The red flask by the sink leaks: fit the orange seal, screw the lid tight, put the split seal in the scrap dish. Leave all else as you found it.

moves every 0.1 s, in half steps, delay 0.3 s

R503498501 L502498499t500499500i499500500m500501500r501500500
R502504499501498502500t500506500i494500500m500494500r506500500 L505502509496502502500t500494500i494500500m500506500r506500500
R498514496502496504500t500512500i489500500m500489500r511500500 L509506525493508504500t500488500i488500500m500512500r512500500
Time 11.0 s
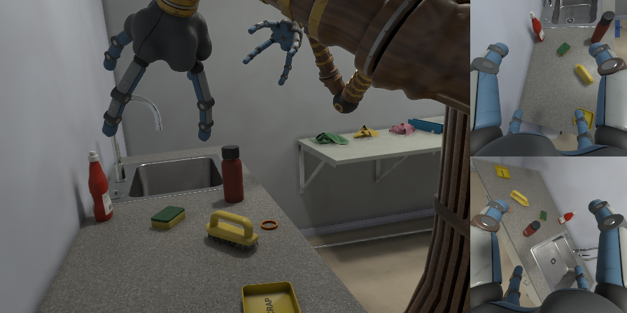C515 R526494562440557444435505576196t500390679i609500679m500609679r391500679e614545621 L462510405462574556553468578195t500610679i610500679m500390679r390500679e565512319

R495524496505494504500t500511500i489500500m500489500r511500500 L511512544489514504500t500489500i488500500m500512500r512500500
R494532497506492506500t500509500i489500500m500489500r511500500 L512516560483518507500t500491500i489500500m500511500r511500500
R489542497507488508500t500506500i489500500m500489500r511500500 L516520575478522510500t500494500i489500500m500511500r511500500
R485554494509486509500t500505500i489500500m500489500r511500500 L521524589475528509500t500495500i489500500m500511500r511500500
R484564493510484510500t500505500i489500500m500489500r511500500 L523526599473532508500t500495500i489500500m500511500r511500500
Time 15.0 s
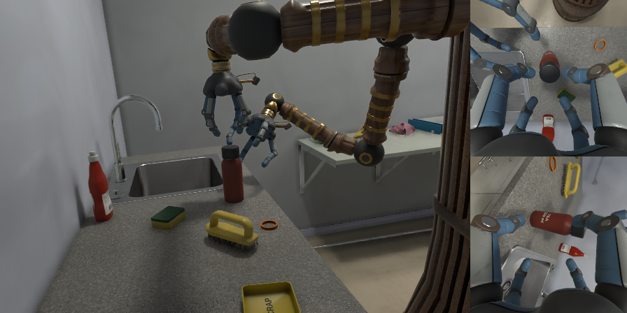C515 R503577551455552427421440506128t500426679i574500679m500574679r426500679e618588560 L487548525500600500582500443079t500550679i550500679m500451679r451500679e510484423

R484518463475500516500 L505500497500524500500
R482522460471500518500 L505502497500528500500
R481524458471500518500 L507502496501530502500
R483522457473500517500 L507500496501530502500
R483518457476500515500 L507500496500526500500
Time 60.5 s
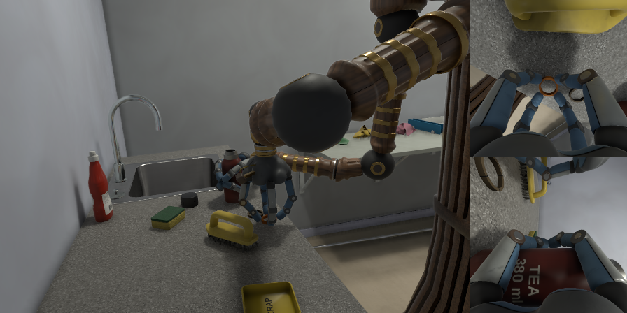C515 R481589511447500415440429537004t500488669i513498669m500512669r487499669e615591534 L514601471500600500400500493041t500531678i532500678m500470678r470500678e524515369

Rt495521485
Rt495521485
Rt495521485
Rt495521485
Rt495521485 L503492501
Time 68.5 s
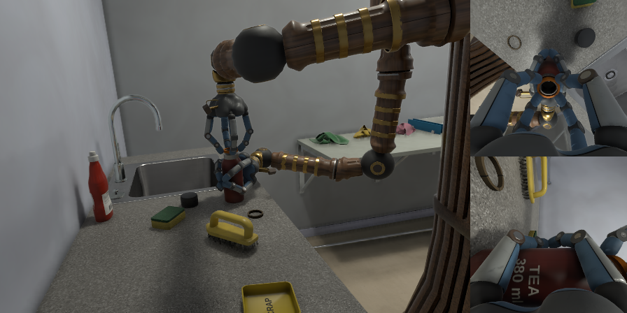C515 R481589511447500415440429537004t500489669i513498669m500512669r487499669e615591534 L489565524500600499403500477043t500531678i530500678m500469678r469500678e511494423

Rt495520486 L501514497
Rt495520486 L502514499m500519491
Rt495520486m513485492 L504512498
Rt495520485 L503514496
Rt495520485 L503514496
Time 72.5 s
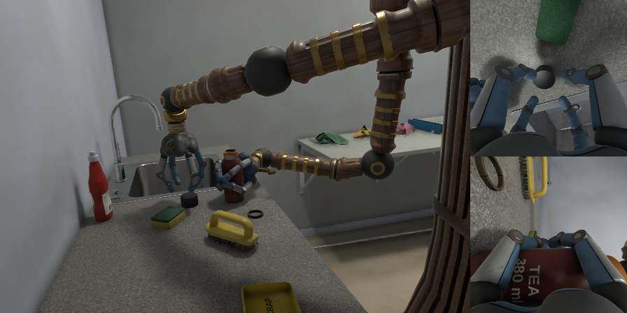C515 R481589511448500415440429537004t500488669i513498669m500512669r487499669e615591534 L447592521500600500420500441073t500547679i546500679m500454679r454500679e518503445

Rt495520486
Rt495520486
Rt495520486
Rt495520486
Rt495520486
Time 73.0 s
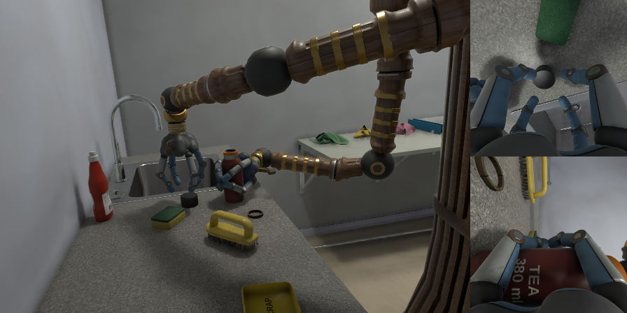C515 R481589511448500415440429537004t500488669i513498669m500512669r487499669e615591534 L447592521500600500420500441073t500547679i546500679m500454679r454500679e518503445

Rt495520486
Rt495520486 L508502498
Rt495520486 L516510496
Rt495520486 L517520493
Rt495520486 L514528492
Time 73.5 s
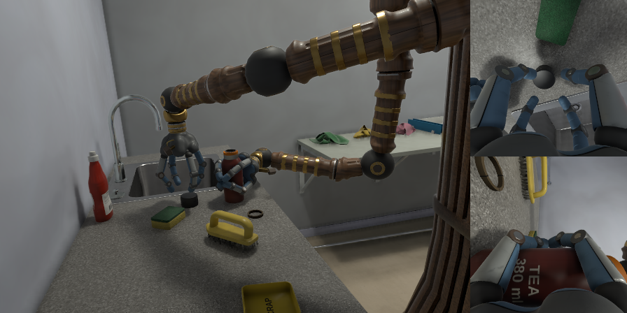C515 R481589511448500415440429537004t500488669i513498669m500512669r487499669e615591534 L448592521500600500420500441073t500547679i546500679m500454679r454500679e518503445

Rt495520486 L511532496
Rt495520486 L506534499
Rt495520486 L504532498
Rt495520486 L503528496
Rt495520486 L503516496
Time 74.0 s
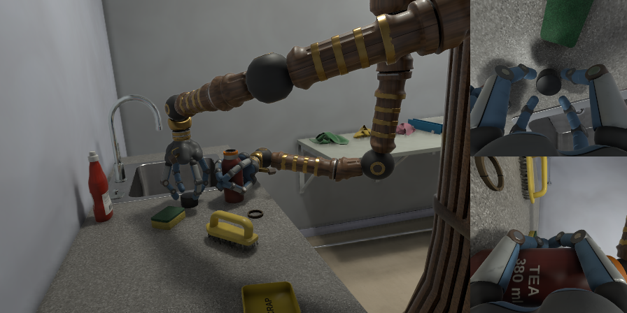C515 R481589511448500415440429537004t500488669i513498669m500512669r487499669e615591534 L451601520501600500420501441073t500547679i546500679m500454679r454500679e519508444

Rt495520486
Rt495520486
Rt495520486m513484490 L503498496
Rt495520486 Lt500494500i494500500m500505500r505500500
Rt495520486 Lt500488500i488500500m500511500r511500500
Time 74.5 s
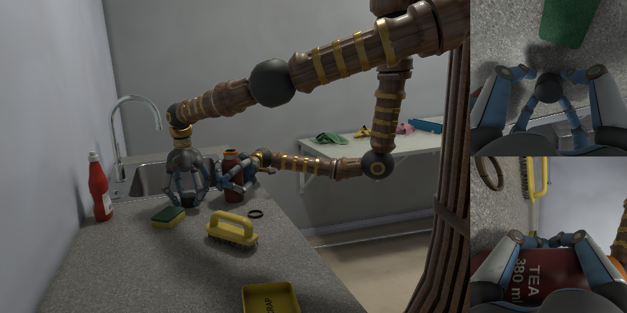C515 R481589511448500415440429537004t500488669i513498669m500512669r487499669e615591534 L450605520500600500420500441073t500547679i546500679m500454679r454500679e520510445

Rt495520486 Lt500487500i487500500m500512500r512500500
Rt495520486m513485492 Lt500488500i488500500m500512500r512500500
Rt495520486 L504498498t500499500i498500500m500501500r501500500
Rt495520486 Lt500488494i482500491m500518492r517500492
Rt495520486m513484491 Lt500477486i466500480m500534480r533500481
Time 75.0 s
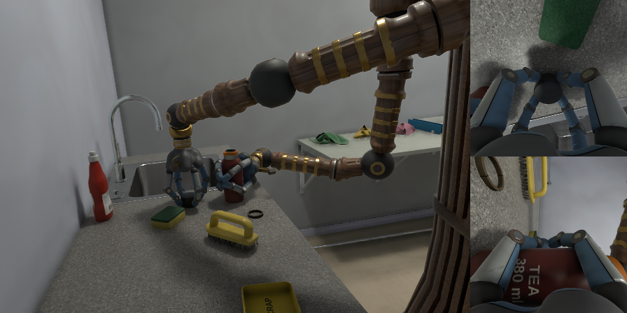C515 R481589511448500415440429537004t500488669i513498669m500512669r487499669e615591534 L450605520500600500420500441053t500535680i536500680m500463680r463500680e520510445

Rt495520486m513483490 Lt500468481i456500471m500544472r543500473
Rt495520486r520484488 Lm500544472r543500473
Rt495520486 Li456500472r543500473
Rt495520486
Rt495520486r521484487
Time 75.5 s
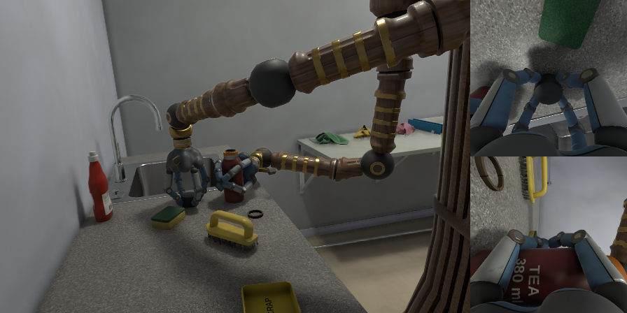C515 R481589511448500415440429537004t500488669i513498669m500512669r487499669e615591534 L450605520500600500420500441050t500533678i534500678m500464678r465500678e520510445

Rt495520486
Rt495520486 L504490498
Rt495520486 L504478498
Rt495520486 L503458496
Rt495520486 L503438496
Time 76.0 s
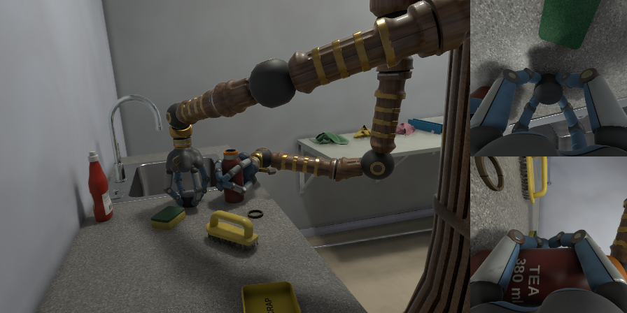C515 R481589511448500415440429537004t500488669i513498669m500512669r487499670e615591534 L451604520500600500420500441049t500533678i534500678m500464678r465500678e519510445

Rt495520486 L503418496e487470484
Rt495520486 L504404498
Rt495520486 L508396498
Rt495520486r521484486 L521398500
Rt495520486 L531408499500492500500
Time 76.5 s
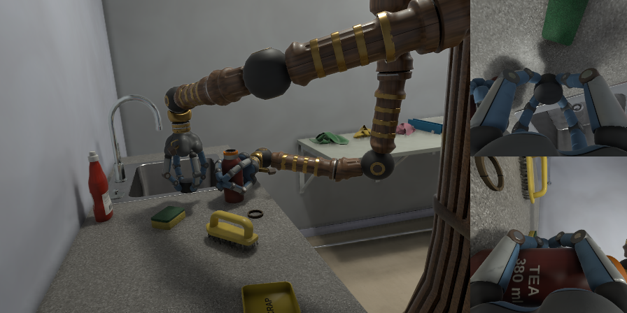C515 R481589511448500415440429537004t500488669i513498669m500512669r487499670e615591534 L450586520500600500420500440049t500533678i534500678m500464678r465500678e515502439

Rt495520486 L542420502500480500500
Rt495520486r520484487 L554434502499470498500
Rt495520486 L564444504501466497500
Rt495520486 L569452505501466497500
Rt495520486 L574454505501464497500
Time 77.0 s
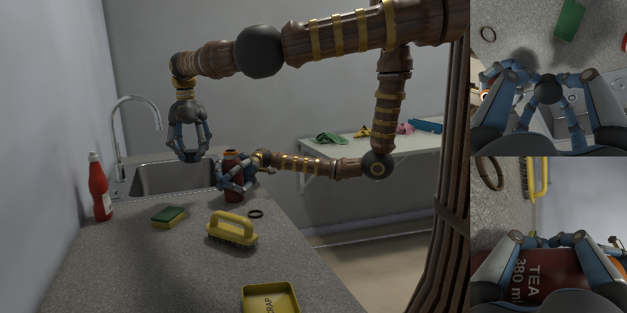C515 R481589511448500415440429537004t500488669i513498669m500512669r487499669e615591534 L459563521499600500428499430049t500533678i534500678m500464678r465500678e512491430

Rt495520486 L578454505499464498500e498494488
Rt495520486 L578454505499464498500e499498494
Rt495520486m512483490 L574468505501466497500e499500494
Rt495520486 L565490506501470497500
Rt495520486 L547516502500480496500
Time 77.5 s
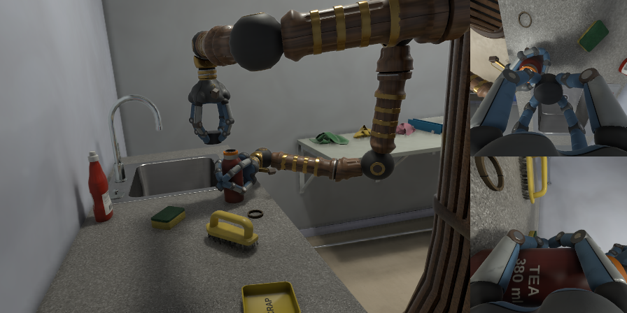C515 R481589511448500415440429537004t500488669i513498669m500512669r487499669e615591534 L479550523499600500455499411049t500533678i534500678m500464678r465500678e511488423

Rt495520486 L523540501
Rt495520486 L506550499499498498500
Rt495520486 L502538499
Rt495520486 L502522499
Rt495520486
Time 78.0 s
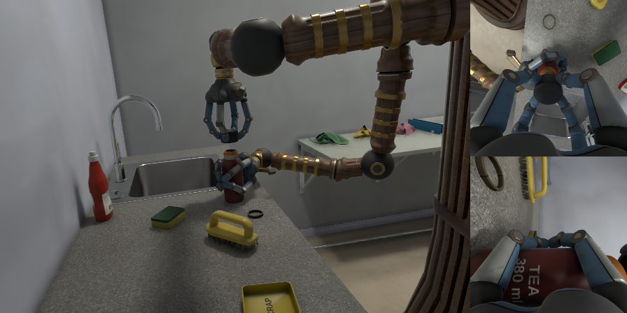C515 R481589511448500415440429537004t500488669i513498669m500512669r487499669e615591534 L489556524500600500470500405049t500533678i534500678m500464678r465500678e511492422

Rt495520486
Rt495520486
Rt495520486
Rt495520486 L504502498
Rt495520486 L504508498
